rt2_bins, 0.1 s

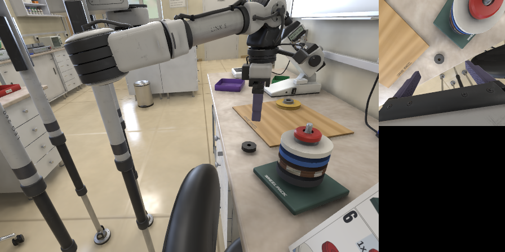R 505 -350 917, 0 0 -100, -64 -77 0, 110. Base. Camera 176 -765 1140, 26 84 -47, 94 -34 -8

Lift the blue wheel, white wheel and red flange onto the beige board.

0 129 116 138 128 128 128 0 128 128 128
